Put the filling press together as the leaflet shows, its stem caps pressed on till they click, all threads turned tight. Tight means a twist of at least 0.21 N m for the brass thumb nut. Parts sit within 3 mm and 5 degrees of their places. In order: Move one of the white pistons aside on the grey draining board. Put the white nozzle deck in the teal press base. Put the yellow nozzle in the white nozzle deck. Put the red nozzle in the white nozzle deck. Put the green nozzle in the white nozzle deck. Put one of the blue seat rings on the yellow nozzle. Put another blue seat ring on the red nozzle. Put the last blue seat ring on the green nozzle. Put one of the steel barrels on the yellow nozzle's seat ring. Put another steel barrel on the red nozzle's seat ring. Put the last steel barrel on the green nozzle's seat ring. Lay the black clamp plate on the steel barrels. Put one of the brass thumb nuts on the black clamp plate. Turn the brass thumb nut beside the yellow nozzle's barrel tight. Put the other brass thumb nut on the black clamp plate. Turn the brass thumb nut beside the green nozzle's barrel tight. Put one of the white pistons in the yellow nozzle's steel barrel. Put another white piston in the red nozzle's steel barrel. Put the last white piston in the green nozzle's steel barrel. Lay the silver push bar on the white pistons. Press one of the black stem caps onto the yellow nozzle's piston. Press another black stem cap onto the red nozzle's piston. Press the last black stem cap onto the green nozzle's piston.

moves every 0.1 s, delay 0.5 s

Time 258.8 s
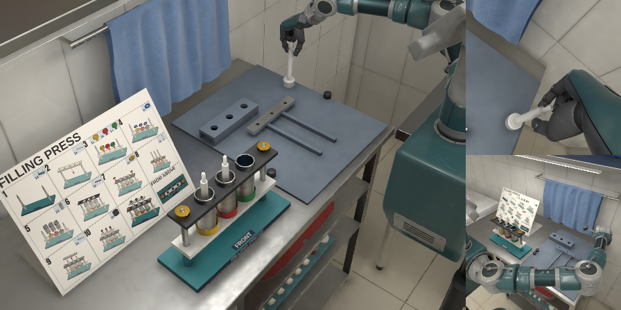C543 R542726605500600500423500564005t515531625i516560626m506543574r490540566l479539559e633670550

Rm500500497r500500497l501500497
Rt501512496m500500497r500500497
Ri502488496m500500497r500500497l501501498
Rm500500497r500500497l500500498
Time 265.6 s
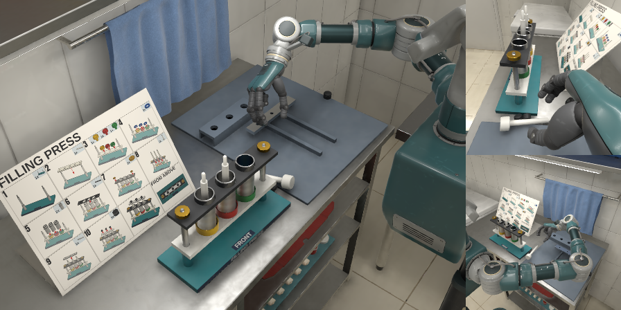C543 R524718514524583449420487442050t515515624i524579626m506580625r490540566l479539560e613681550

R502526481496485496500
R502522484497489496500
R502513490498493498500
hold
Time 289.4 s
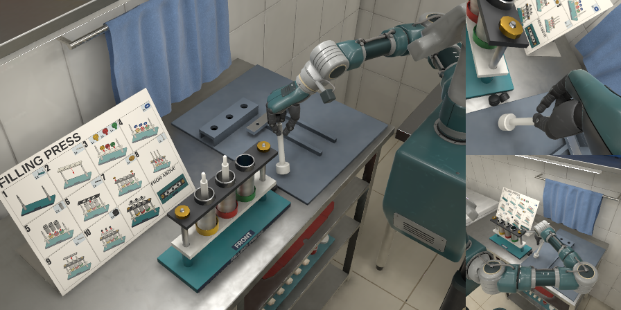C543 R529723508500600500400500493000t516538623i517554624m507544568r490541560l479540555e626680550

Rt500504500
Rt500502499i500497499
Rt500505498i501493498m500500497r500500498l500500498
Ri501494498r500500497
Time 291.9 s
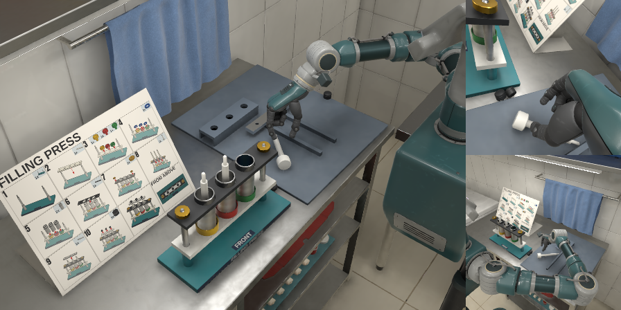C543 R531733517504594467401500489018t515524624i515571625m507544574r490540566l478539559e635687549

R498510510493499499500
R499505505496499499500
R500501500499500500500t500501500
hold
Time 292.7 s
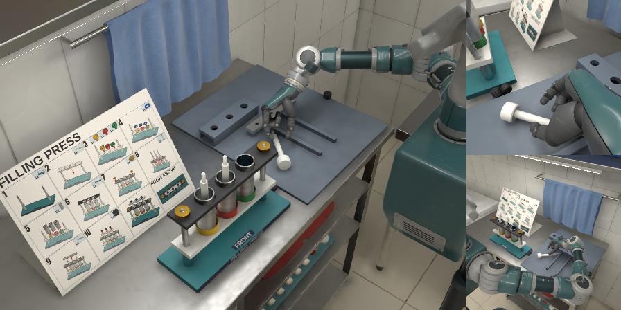C543 R530743528510576436401500485019t515524624i515571625m507544574r490540566l478539559e628698547

R501514487
R502512488
R502510490
R501505494
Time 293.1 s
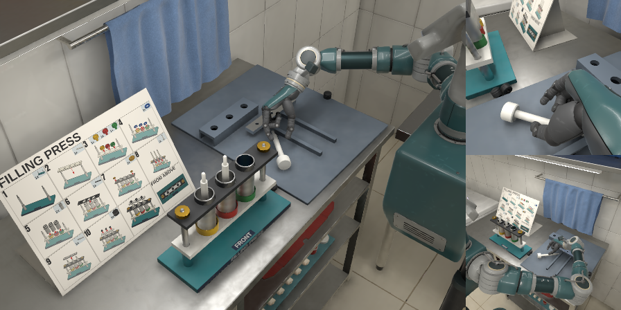C543 R530744527509577437401500485018t515524624i515571625m507544574r490540566l478539559e629698547

R500502497
hold
Rt500504500i500496500
hold
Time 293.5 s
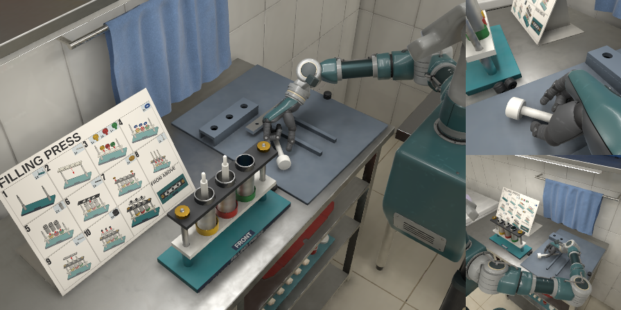C543 R530751521509577436401500485018t515525624i515571625m507544574r490540566l478539559e629700547

Rt500504500i500496500
Rt500504500i500496500
Rt500504500i500496500
Ri500496500
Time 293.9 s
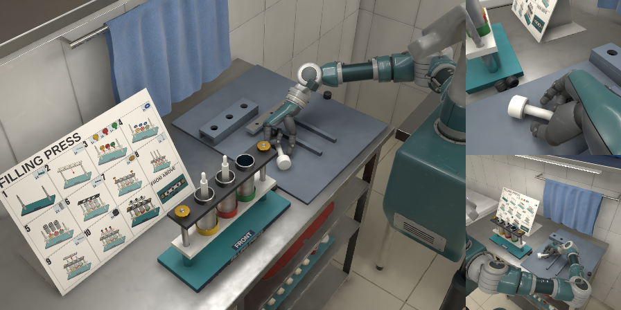C543 R530752521509577436401500485018t515525624i515571625m507544574r490540566l478539559e629701547

Rt500503500i500496500
Rt500504500i500496500
Rt500504500i501496500
Rt500500499i500499500
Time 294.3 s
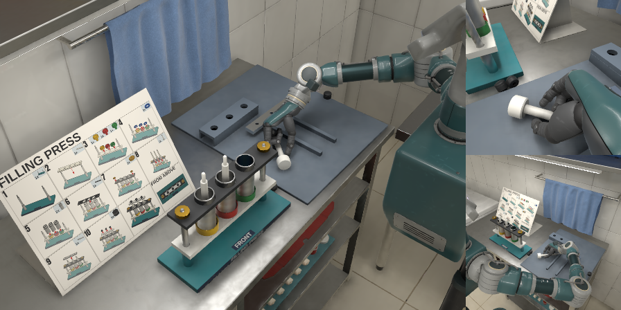C543 R530752521509577436401500485011t515529624i515566626m507544574r490540566l478539559e629701547

Rt500506498i501493498m500500499r500500499
Rt501512496i502487495m500500497r500500497l501500497
Rt502517494i503483493
Ri503484494m500500497r500500497
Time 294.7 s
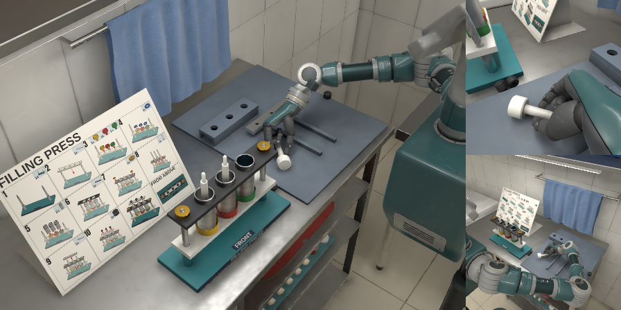C543 R530752521509577436401500485004t515533624i515561626m507544574r490540566l478539559e629701547

Rm500500497r500500497l501501498
Rm500500497l501501498
Rm500500497r500500497l500500498
Rm500500497l500500498
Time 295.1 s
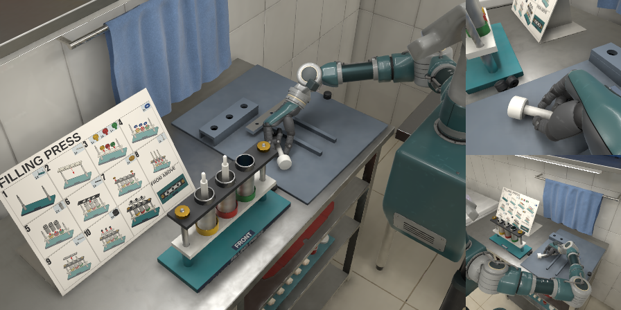C543 R530752521509577436401500485002t515534624i516559625m507544572r490540564l479539558e629701547

Rt503516495m500500497r500501497l500500498
hold
Rm500500497r500501498l500501498
hold
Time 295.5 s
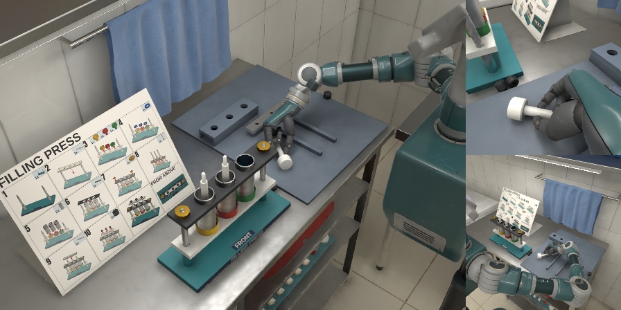C543 R530752521509577436401500485002t515535624i517559625m507544567r490540560l479540554e629701547

Rm500501498r500501498
R500496499
R500492499
R500489498504500501500r500502499
R500490497510500502500
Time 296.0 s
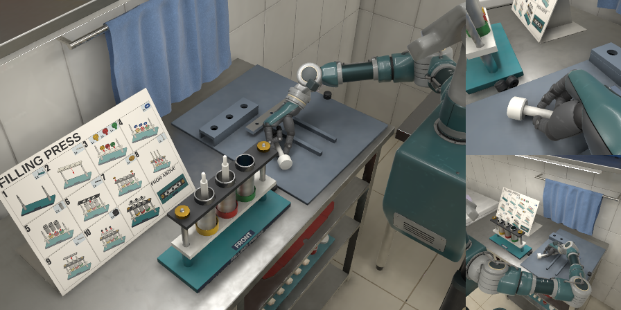C543 R530752521509577436401500485002t515535624i517559625m507544564r490541558l478541552e629701547

R500490496515500502500
R500490496517500502500
R499490496518500502500
R499491496517500502500
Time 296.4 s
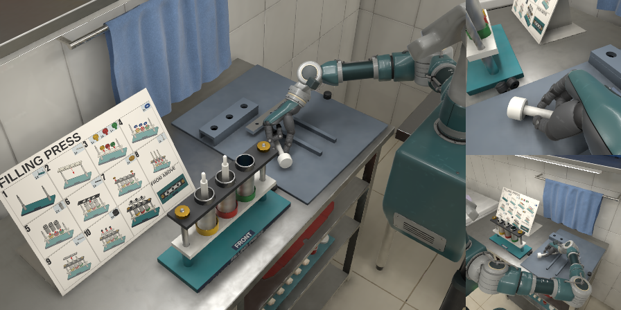C543 R530750521509577437401500485002t515535624i517559625m507545563r490542556l478541551e630700547

R500490496517499502500t504516494l500501500
R500491496517499503500
R500491496517500503500e501486502
R500492496517500502500e499488502
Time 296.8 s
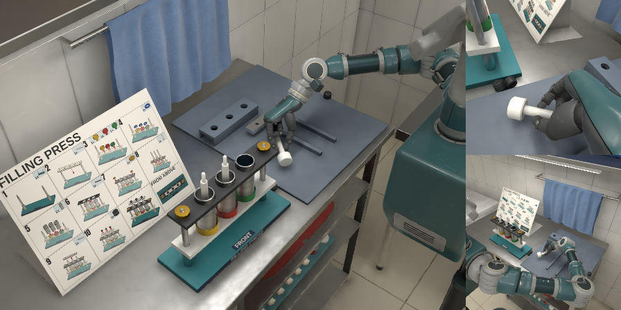C543 R530746520506590458401500485002t515535624i517559625m507545563r490543556l478541551e632694548

R499492496517500502500
R500494495517500502500
R500494495517500502500
R500495495518499502500
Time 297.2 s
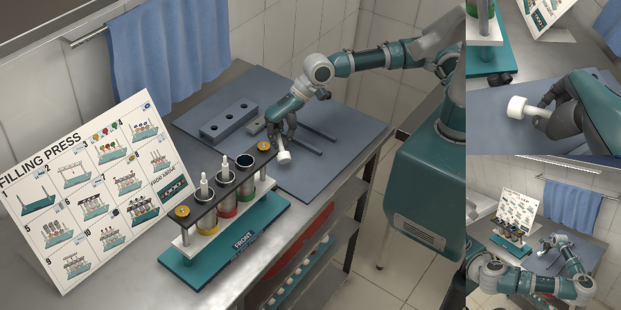C543 R530743520502598481401499485002t516535624i517559625m507545563r490544556l478542551e633688549

R499496495518499503500
R499497496517500503500
R500498496517500502500
R500498496517500502500
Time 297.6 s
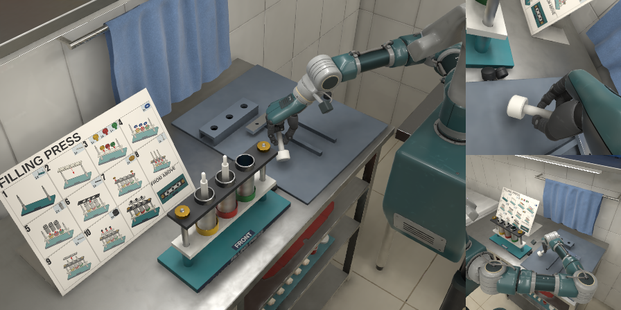C543 R530741520499600505401500485002t516535624i517559625m507545563r490544556l478542551e632686549

R500499495517500502500
R500500495517500502500
R500501495518499502500
R499501496518499502500
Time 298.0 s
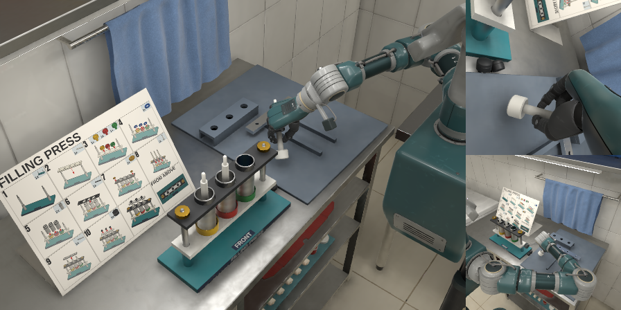C543 R529739520495596527401499485002t516535624i517559625m507545563r490544556l478542551e629687550

R499502496517500502500
R500503496517500502500e484507498
R500503497515500502500
R500501497512500502500
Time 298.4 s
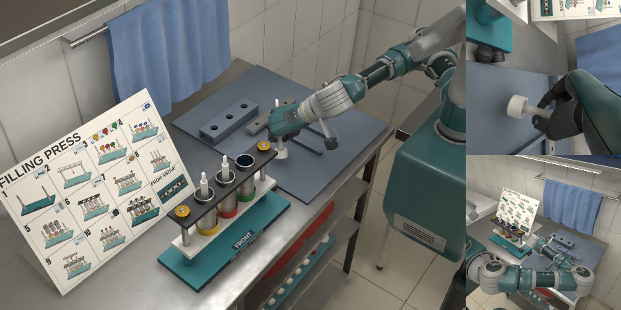C543 R529739519491585552401499484002t517535624i517559625m507545563r490544556l478542551e622690549

R500501497507500501500
hold
hold
hold
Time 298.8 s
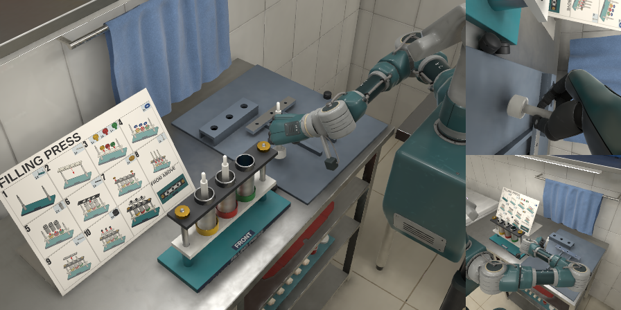C543 R529739519488570571401499484002t517535624i517559625m507545563r490544556l478542551e616693548

R500501498501500500500
R499503498504500499500
R499505498506500498500
R499505498506500498500
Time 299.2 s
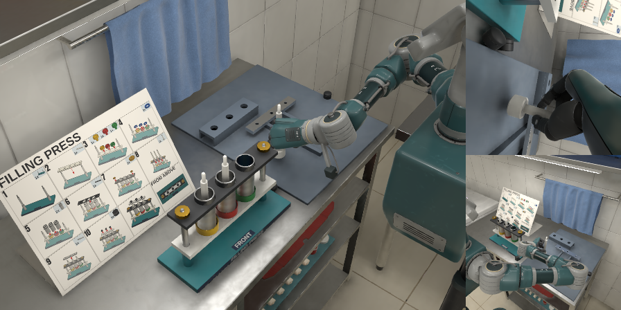C543 R529740519487565575401499484002t517535624i517559625m507545563r490544556l478542551e614694548

R499505499505500498500
R500505499503500499500
R500505499
R500504498
R500504499
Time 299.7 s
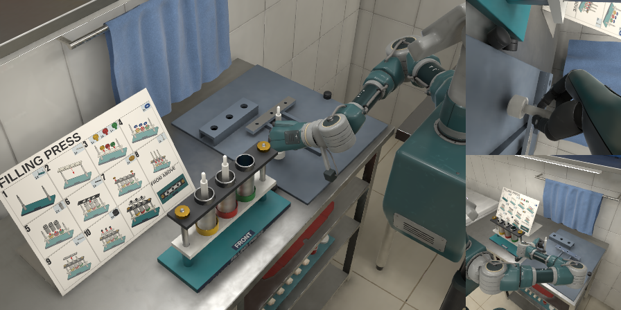C543 R529741519488562578401501484002t517535624i517559625m507545563r490544556l478542551e612696547

R500505499
R500499499
hold
hold
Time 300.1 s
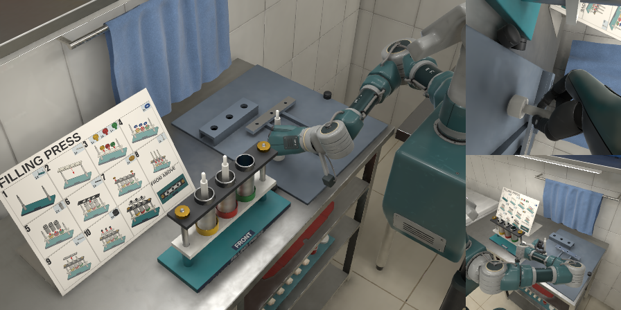C543 R528743519489559580401503484002t517535624i517559625m507545563r490544556l478542551e610697546

hold
hold
hold
Rt501513496i501488496
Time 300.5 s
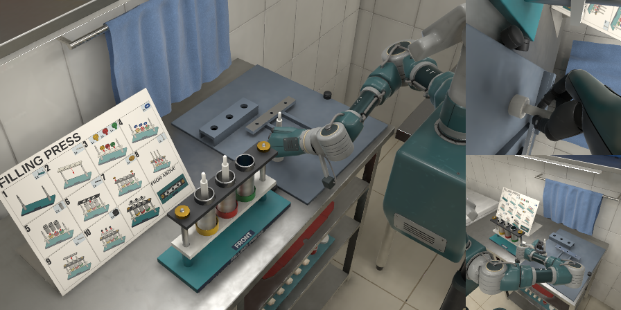C543 R528744519489559580401503484002t517534624i517559625m507545563r490544556l478542551e610698546

Rt500505499i500495499
Rt500499500i500501500
Rt500499500
Rt500498500i500501500
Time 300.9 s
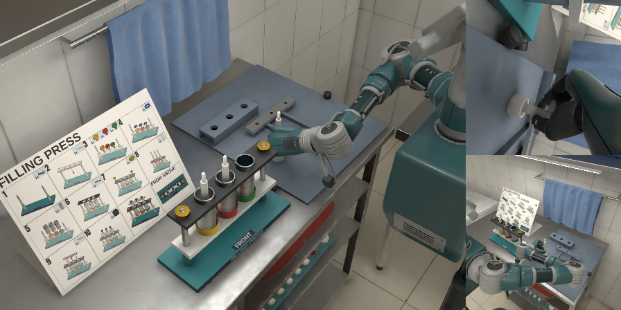C543 R528744519489559580401503484002t517535624i517559625m507545563r490544556l478542551e610698546

Rt500498500i500502500
Rt500495500i500505500m500500501r500499501l500500501
Rt499493500i499507500m500499505r500498504l501498503
Ri499506500m500499504r500499503l501497504
